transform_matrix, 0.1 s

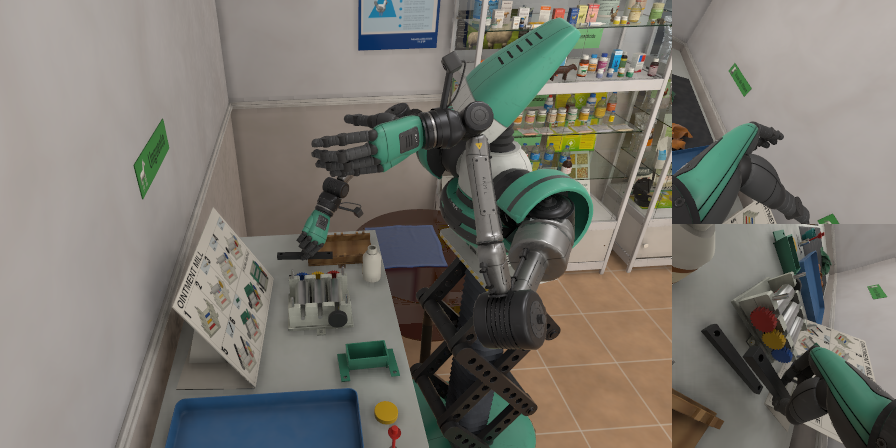R 431 -289 92, 54 -21 -82, 26 96 -7, 5, tips 15 33 124, 16 60 125, 6 45 63, -10 43 56, -22 42 51. L 459 194 672, 74 -66 -11, -66 -75 4, 96, tips 15 12 123, 21 -106 124, 4 -106 125, -13 -107 122, -28 -104 102. Base. Camera 667 940 986, -22 -81 -53, -96 28 -2
right matrix: -0.800 0.264 0.539 0.431 0.179 0.962 -0.206 -0.289 -0.573 -0.068 -0.817 0.092; gripper: 0.005; thumb: 0.015 0.033 0.124; index: 0.016 0.060 0.125; middle: 0.006 0.045 0.063; ring: -0.010 0.043 0.056; little: -0.022 0.042 0.051
left matrix: 0.107 -0.661 0.743 0.459 -0.045 -0.750 -0.660 0.194 0.993 0.037 -0.110 0.672; gripper: 0.096; thumb: 0.015 0.012 0.123; index: 0.021 -0.106 0.124; middle: 0.004 -0.106 0.125; ring: -0.013 -0.107 0.122; little: -0.028 -0.104 0.102
base: 0.000 0.000 0.000

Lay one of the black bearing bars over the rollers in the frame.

right matrix: -0.806 0.251 0.537 0.406 0.174 0.966 -0.191 -0.252 -0.566 -0.061 -0.822 0.109; gripper: 0.000; thumb: 0.017 0.051 0.118; index: 0.019 0.041 0.118; little: -0.021 0.041 0.051
